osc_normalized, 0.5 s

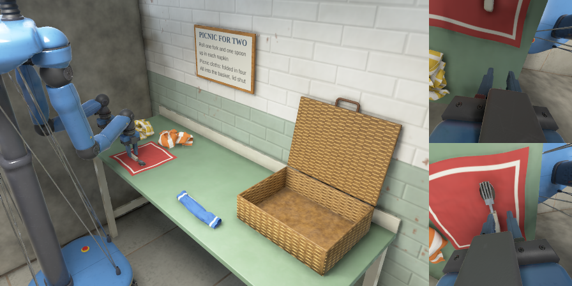R 413 -22 882, 0 1 -100, -100 0 0, 28. L 386 192 916, 0 1 -100, -100 0 0, 32. Base. Camera -270 -1525 1772, 57 67 -47, 75 -66 -3

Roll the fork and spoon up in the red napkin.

[-0.240, -0.347, -0.027, 0.006, -0.004, 0.000, 0.49, -0.115, -0.494, -0.166, 0.005, 0.005, 0.010, 0.50, 0.000, 0.000, 0.000]
